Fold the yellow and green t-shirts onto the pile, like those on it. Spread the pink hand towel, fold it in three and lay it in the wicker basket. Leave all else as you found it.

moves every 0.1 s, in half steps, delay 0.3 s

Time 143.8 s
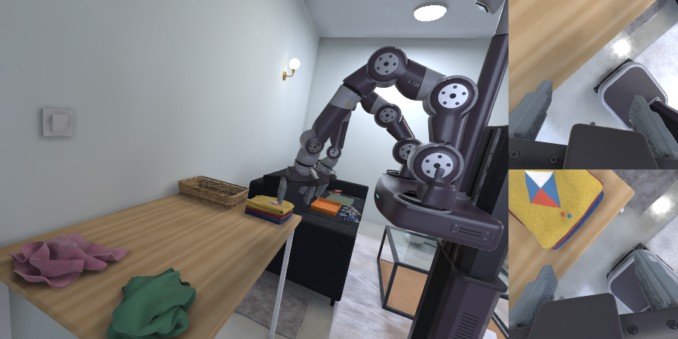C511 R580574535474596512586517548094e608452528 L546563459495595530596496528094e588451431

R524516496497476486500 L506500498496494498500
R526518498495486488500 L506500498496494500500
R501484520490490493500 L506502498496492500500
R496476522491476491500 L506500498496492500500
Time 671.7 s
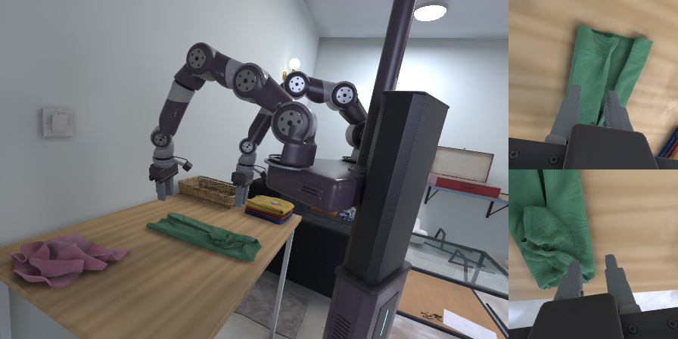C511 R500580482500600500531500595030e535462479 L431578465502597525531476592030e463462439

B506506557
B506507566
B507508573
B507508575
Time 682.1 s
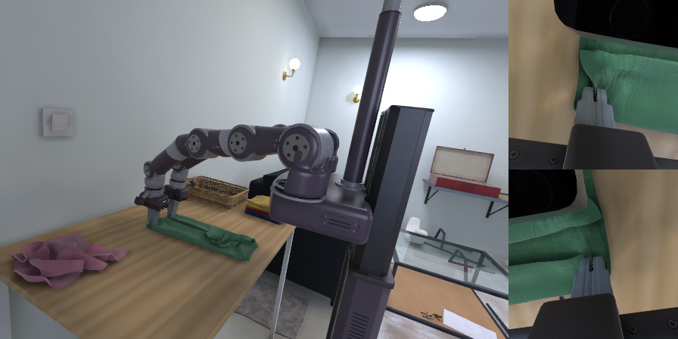C511 R428612502492600494407495536003e491520494 L418612474499599510593505464003e469519436

hold
R504504498
hold
hold
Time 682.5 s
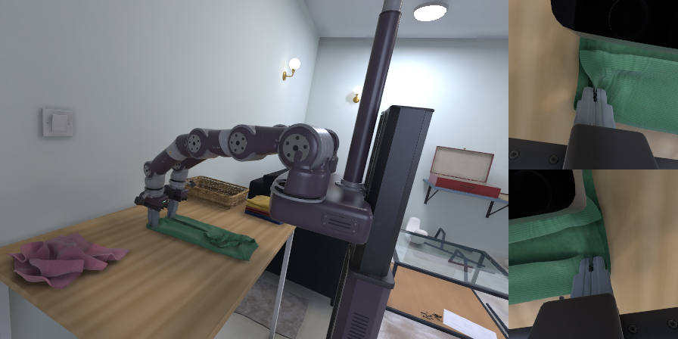C511 R428612502492600494407495536003e491521494 L418612474499599510593505464003e469519436

R504492498500500502500 L502490498502500502500
R508476499502500504500 L504476496502500504500
R510458497503500508500 L506456496503500508500
R512440495505500512500 L512440495505500512500
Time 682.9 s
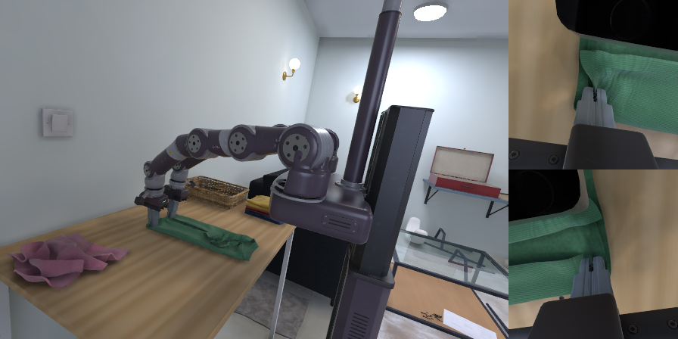C511 R428611502492599494407494536003e491519494 L418612474498599510593505464003e469518436

R519430493507500515500 L519430491507500517500
R523430492507500515500 L523432490507500515500
R517454493 L517454493503500508500
R506482498502500502500
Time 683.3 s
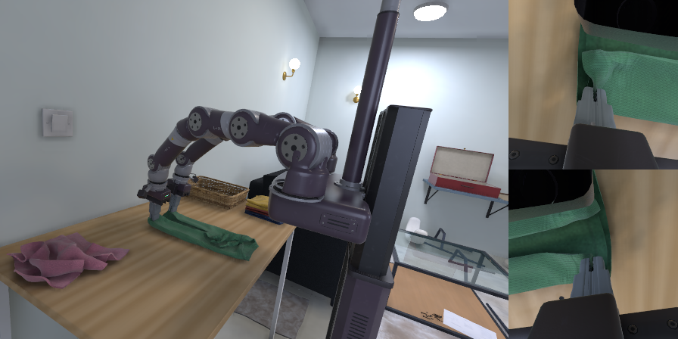C511 R430601501483599497408485535003e492500493 L420601473490598514592515465003e470498436

R500500500
hold
hold
L504496498
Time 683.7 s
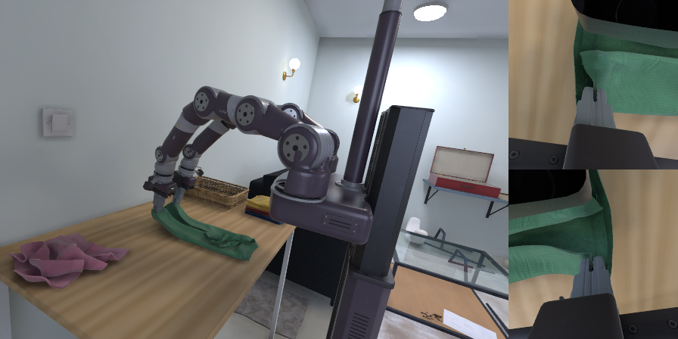C511 R432595501480598499408481535003e494492492 L422596473486598516592519465003e471490436

hold
hold
hold
R514472495504502504500 L512472495499498508500
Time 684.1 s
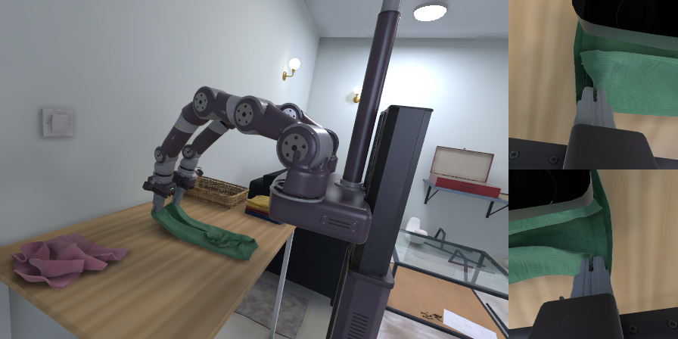C511 R432595501480598499408481535003e494492492 L422595473486598516592518465003e471490436

R527444490507504509500 L527444490499498512500
R537430487507502513500 L537430485503498514500
R543436485505500512500 L541434481505500512500
R545438483503500512500 L545438481507500509500
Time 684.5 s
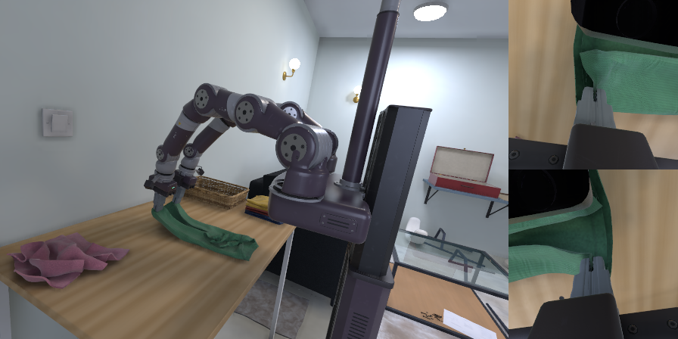C511 R434590500477597502409477536003e497485490 L424591472482597515591522466003e474483436

R545444481501500510500 L545444481506500506500
R531464486 L531464486504500504500
R514486495
hold
